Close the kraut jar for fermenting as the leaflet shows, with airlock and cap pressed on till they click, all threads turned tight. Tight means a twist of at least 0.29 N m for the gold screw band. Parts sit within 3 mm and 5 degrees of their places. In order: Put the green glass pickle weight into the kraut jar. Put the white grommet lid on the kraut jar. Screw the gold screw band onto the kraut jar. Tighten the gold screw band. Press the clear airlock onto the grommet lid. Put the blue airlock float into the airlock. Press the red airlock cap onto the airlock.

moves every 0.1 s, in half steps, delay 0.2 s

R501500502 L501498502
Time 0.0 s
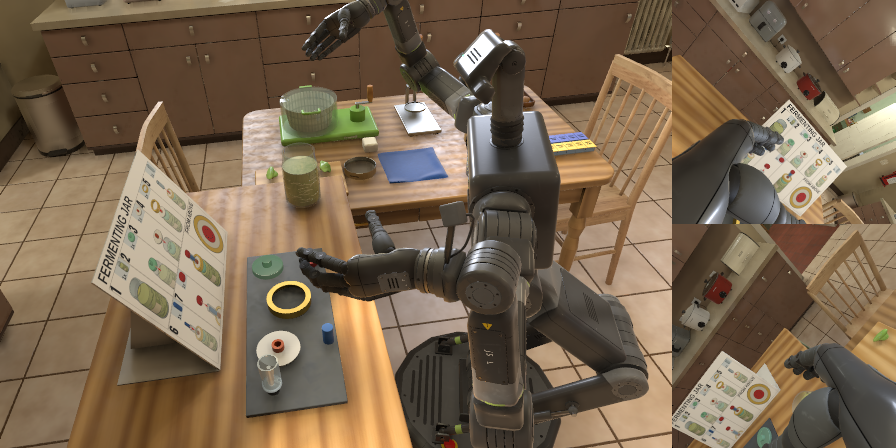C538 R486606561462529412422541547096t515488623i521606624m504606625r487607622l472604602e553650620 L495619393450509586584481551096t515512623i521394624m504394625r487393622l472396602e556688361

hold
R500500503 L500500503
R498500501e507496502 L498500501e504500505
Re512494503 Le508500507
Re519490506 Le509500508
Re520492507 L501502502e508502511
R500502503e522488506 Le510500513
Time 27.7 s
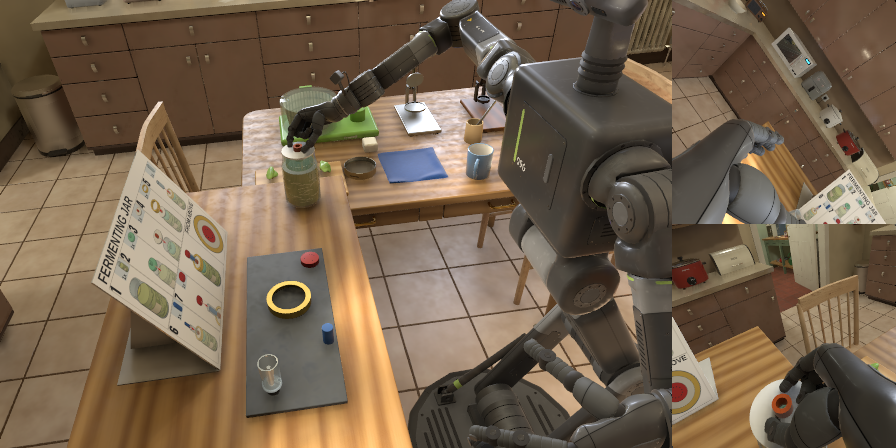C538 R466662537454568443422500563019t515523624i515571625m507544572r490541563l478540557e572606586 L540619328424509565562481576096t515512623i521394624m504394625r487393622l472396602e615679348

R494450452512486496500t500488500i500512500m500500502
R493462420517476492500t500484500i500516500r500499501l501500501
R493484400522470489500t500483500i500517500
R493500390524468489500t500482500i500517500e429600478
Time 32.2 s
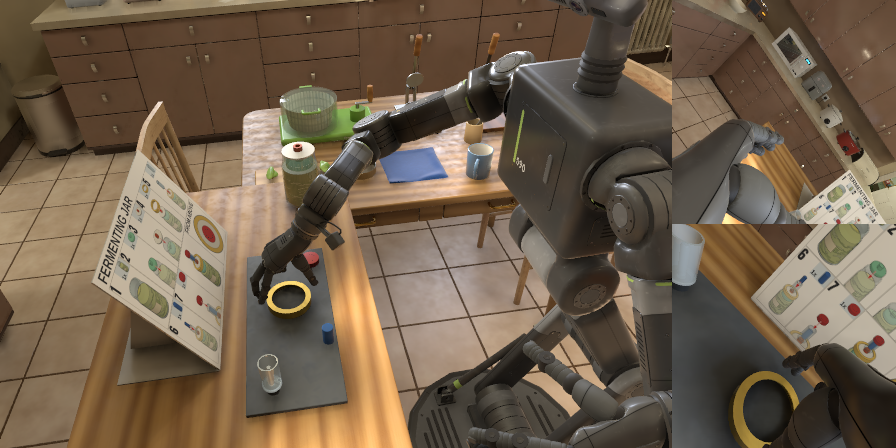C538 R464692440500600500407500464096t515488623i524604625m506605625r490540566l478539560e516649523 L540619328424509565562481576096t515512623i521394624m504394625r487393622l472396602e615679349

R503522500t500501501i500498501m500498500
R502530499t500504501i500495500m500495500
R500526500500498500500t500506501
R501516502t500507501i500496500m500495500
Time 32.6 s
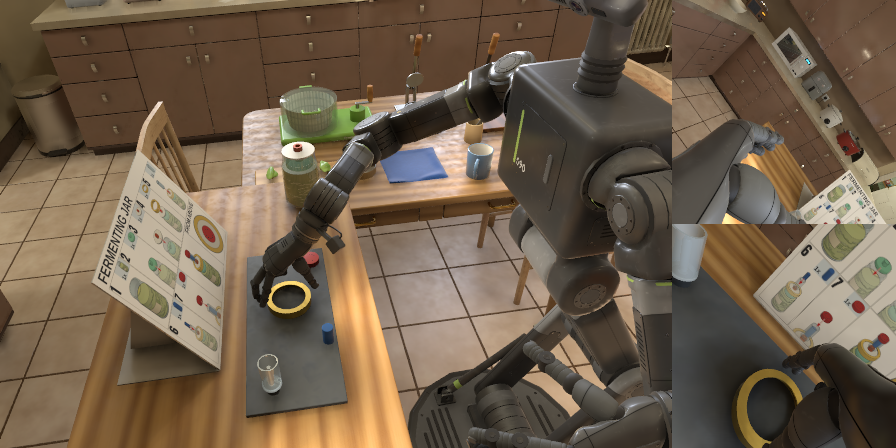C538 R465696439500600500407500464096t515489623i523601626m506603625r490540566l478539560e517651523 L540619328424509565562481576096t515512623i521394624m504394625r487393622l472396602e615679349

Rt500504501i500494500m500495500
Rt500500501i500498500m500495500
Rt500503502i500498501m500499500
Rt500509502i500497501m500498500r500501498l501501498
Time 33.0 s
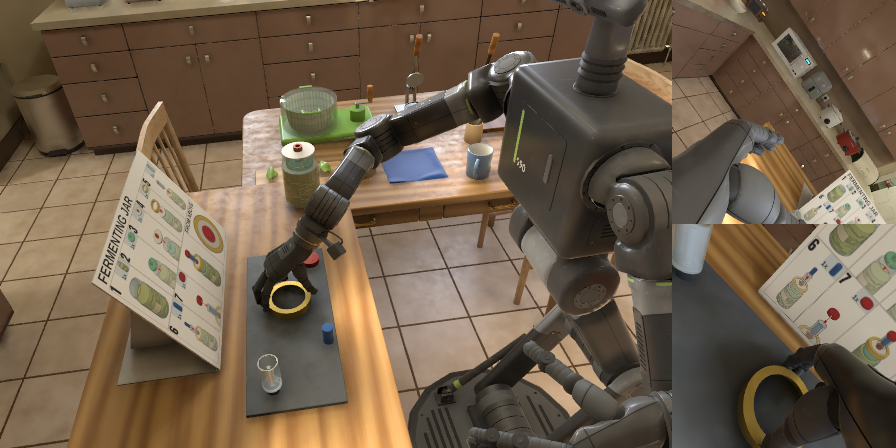C538 R465698439500600500407500464092t515491623i524598625m506598625r490540566l478539560e517651522 L540619328424509565562481576096t515512623i521394624m504394625r487393622l472396602e615679349

Rt500511502i500495501r500500497
Rm500497501r500500497l501501497
R500494503t501513502i499493501m500494500r500500497
R500474503t501519503i499488502m500489500r500500497l500500498
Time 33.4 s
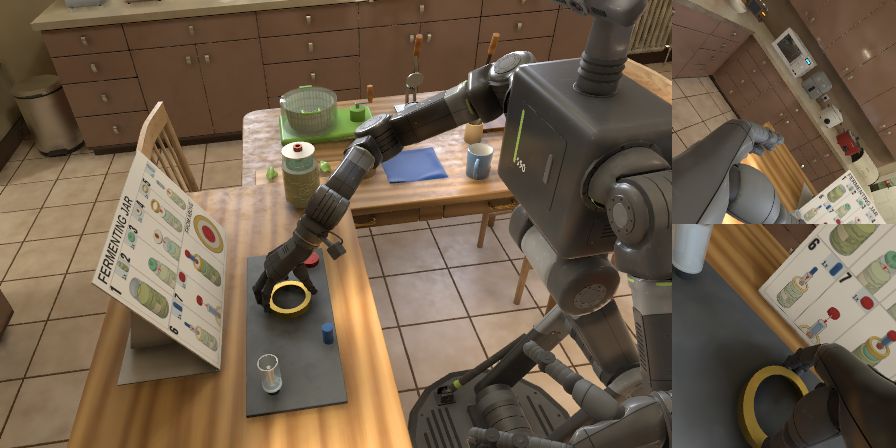C538 R465698439500600500407500464090t515494625i524598625m506599625r490540563l479540558e517651522 L540619328424509565562481576096t515512623i521394624m504394625r487393622l472396602e615679349

R498448504t501519503r500500497l500500498
R499420508t500521502i499487501m500489500r500500497l500500498
R500404517r500501497l501501498e484464509
R502398529r500501497l500501498
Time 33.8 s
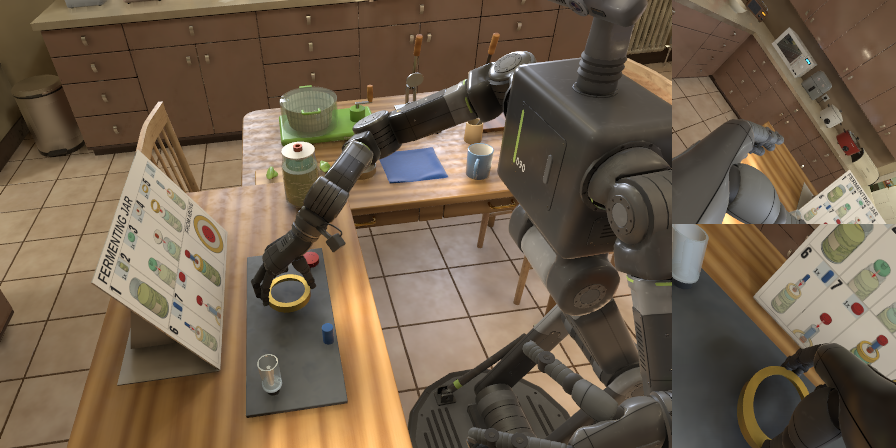C538 R465689440500600500407500464088t515494625i524597626m506597625r490540560l479540555e515647524 L540619328424509565562481576096t515512623i521394624m504394625r487393622l472396602e615679349

R501400544500504500500
R500404563500510500500r500501498l500501498
R501416574500514500500
R501428584500516500500
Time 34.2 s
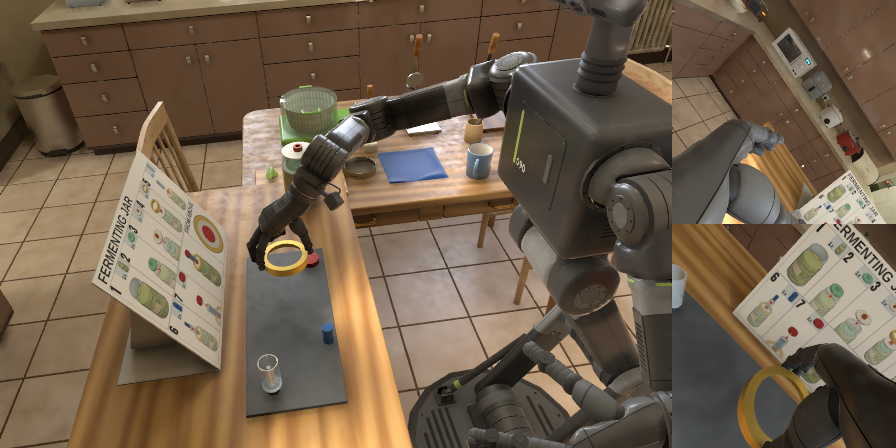C538 R465669448500600500406500467088t515495625i524597625m506597625r490541557l478541552e513639530 L540619328424509565562481576096t515512623i521394624m504394625r487393622l472396602e615679348

R501438592500516497500r500502499
R501444599500516497500e522476559
R501450602500516500500
R501458604500516500500
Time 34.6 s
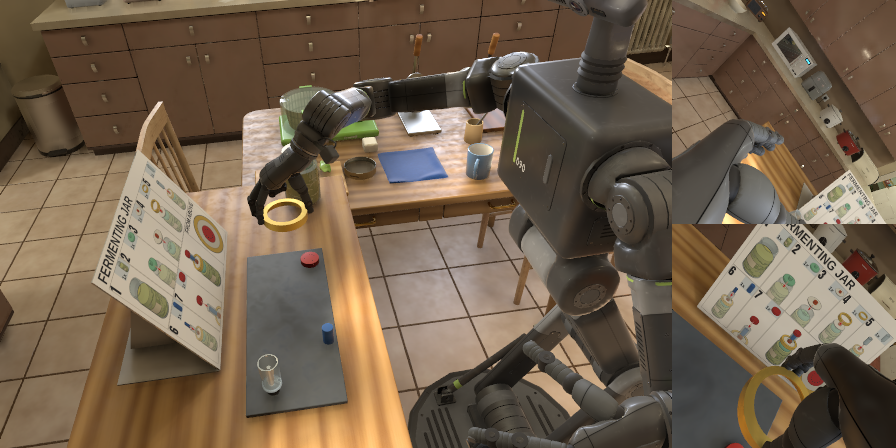C538 R465655466500600500403500478088t515495625i524597625m506597625r490543556l478542551e516632542 L540619328424509565562481576096t515512623i521394624m504394625r487393622l472396602e615679349

R499466606500514500500
R500472607502514499500
R500482610502516499500
R500490610500518500500
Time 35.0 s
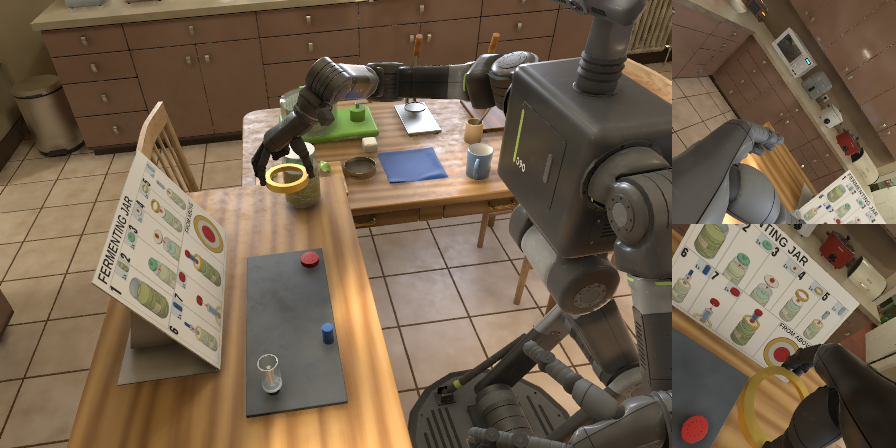C538 R465648488500600500401500488088t515495625i524597625m506597625r490543556l478542551e525628556 L540619328424509565562481576096t515512623i521394624m504394625r487393622l472396602e615679349

R501498612500518500500
R503508610500518500500
R500512610500518500500
R500518610502518499500
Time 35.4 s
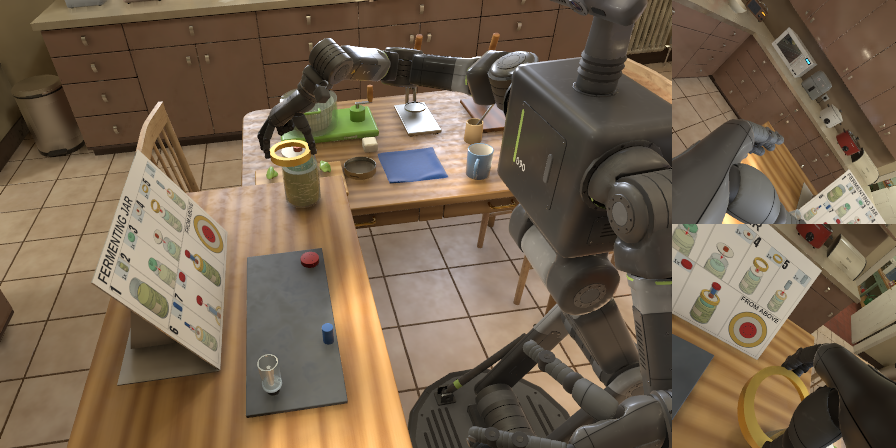C538 R465647510500600500400500501087t515495625i524597625m506597625r490543556l478542551e537625569 L540619328424509565562481576096t515512623i521394624m504394625r487393622l472396602e615679349

R499520606502516499500
R500526597500516500500
R500530577500512500500
R500534543
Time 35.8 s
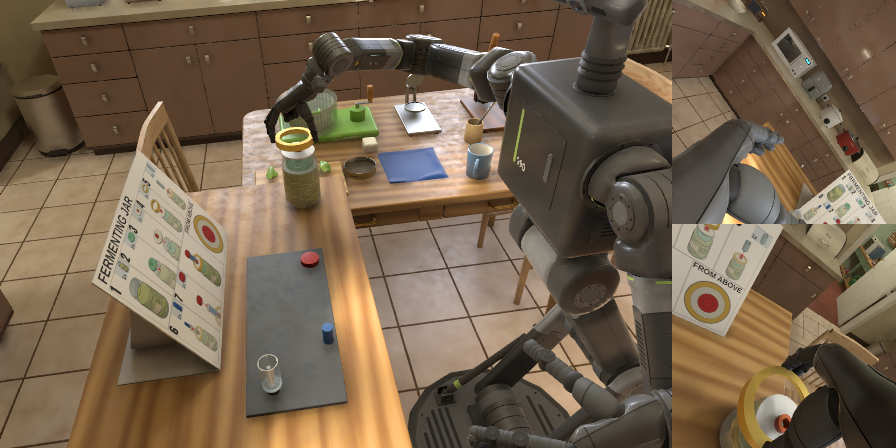C538 R466652532500600500401500513087t515495625i524597625m506597625r490543556l478542551e550621578 L540619328424509565562481576096t515512623i521394624m504394625r487393622l472396602e615679349

R499530516500502500500t501520502m501489500
R498516501
hold
hold
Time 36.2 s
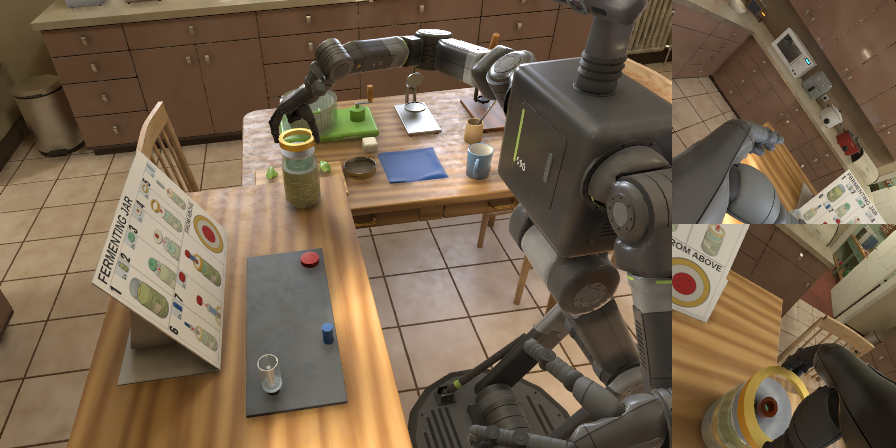C538 R466658538500600500401500516087t515494625i524597625m506597625r490543556l478542551e554620580 L540619328424509565562481576096t515512623i521394624m504394625r487393622l472396602e615679349

hold
R499500498
hold
R498502497
hold
R499500496
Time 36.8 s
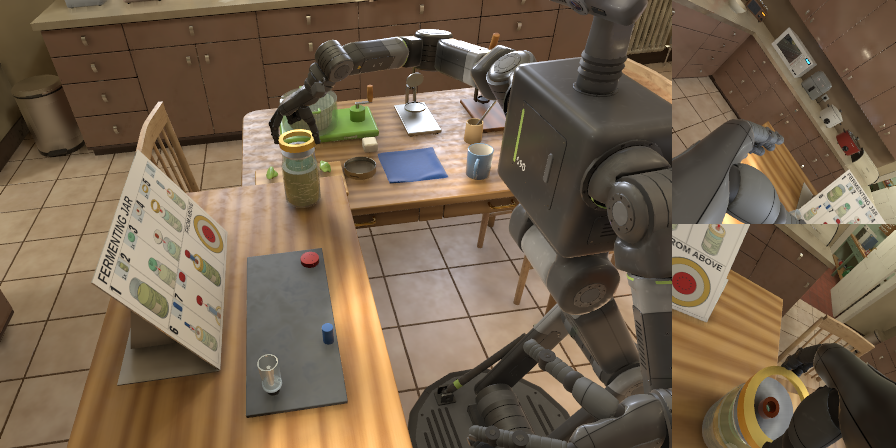C538 R466658538500600500401500516087t515494624i524596625m506597625r490543556l478542551e554620580 L540619328424509565562481576096t515512623i521394624m504394625r487393622l472396602e615679349

hold
R499498498
hold
hold
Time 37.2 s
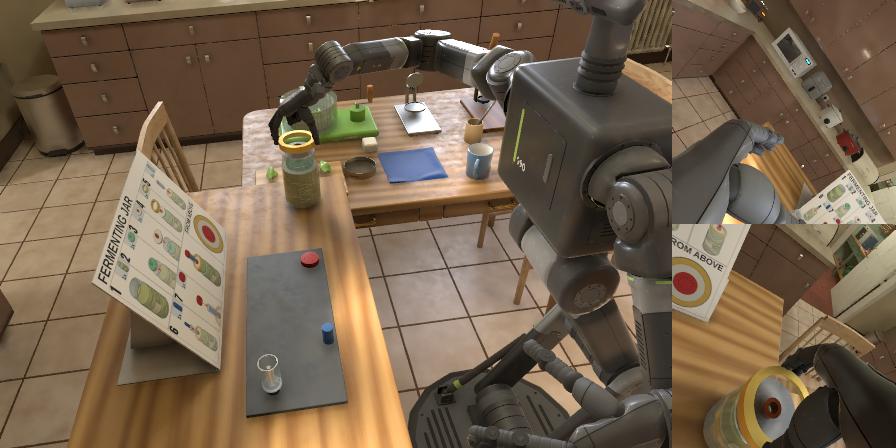C538 R466658537500600500401500516087t515494624i524596625m506597625r490543556l478542551e553621580 L540619328424509565562481576096t515512623i521394624m504394625r487393622l472396602e615679349

Re502486503
Re504476505
Re504474505
Re504478505
Re502482503
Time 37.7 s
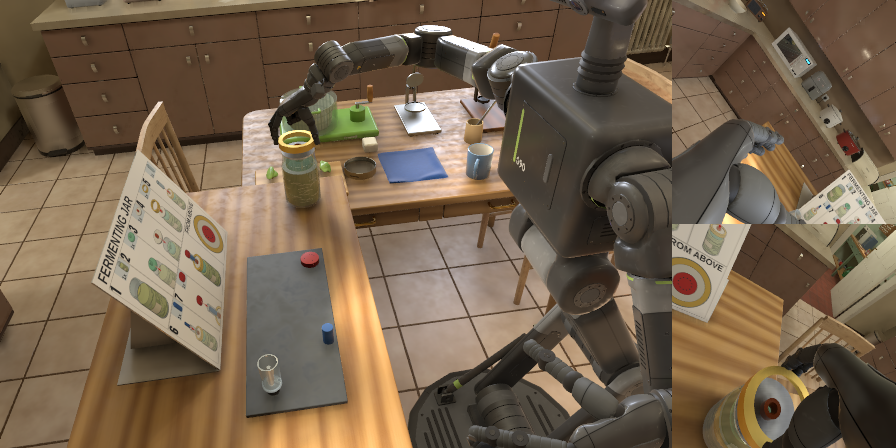C538 R465658537500600500401500516087t515494624i524596625m506597625r490543556l478542551e554618580 L540619328424509565562481576096t515512623i521394624m504394625r487393622l472396602e615679349

Re501480502 Le500500500
hold
Re501480502 Le500500500
hold
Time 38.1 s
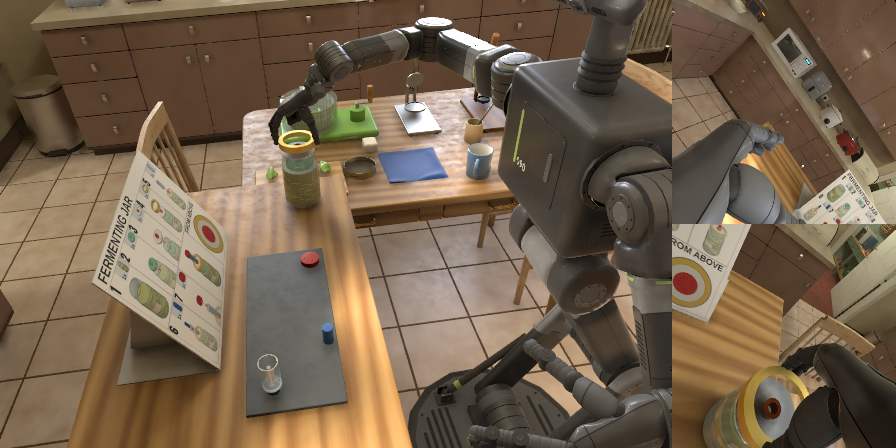C538 R465658537500600500401500516087t515494624i524596625m506597625r490543556l478542551e554613580 L540619328424509565562481576096t515512623i521394624m504394625r487393622l472396602e615679349

Re501478502 Le500500500
Rt501519502
Re500478500 Le500500500
hold
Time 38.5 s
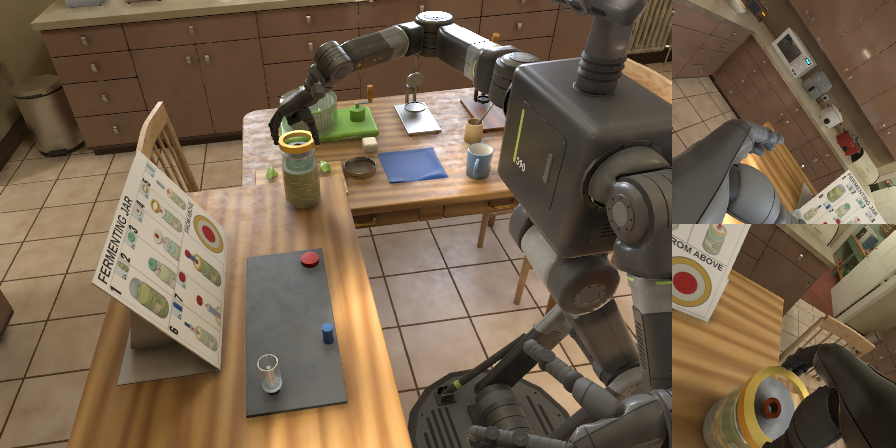C538 R465658537500600500401500516087t515494624i524596625m506597625r490543556l478542551e554610580 L540619328424509565562481576096t515512623i521394624m504394625r487393622l472396602e615679349

Re500478497
Re502478499
Re500472497
Re500474497
